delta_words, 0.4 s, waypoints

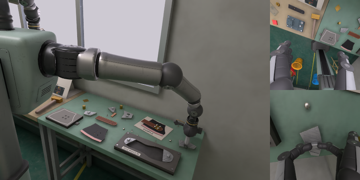R 352 682 806, 5 100 8, 45 -9 89, 11, tips 0 -16 128, 23 93 137, 0 13 130, -23 93 137. L -552 306 1068, 0 100 0, 98 0 -19, 126, tips 0 76 145, 23 -74 147, 0 -74 147, -23 -74 147. Base. Camera 701, 3 42 91, 100 -8 0

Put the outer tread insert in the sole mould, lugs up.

R left 2 up 31 near 1 ccw 1 close 11t500516490i500491506m500476484r500491506 L right 0 B500500500
